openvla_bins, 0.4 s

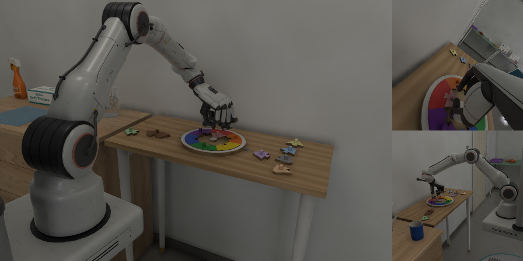R 87 -1 1230, 2 94 34, 89 14 -43, 11, tips 24 44 154, 25 90 157, 9 62 101, -14 57 91, -30 55 83. Base. Camera 469, 2 -94 -35

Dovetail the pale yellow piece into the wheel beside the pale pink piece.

180 122 119 128 102 121 20 128 128 128 128 128 128 128 128 131 128 128 129 128 128 128 128 128 128
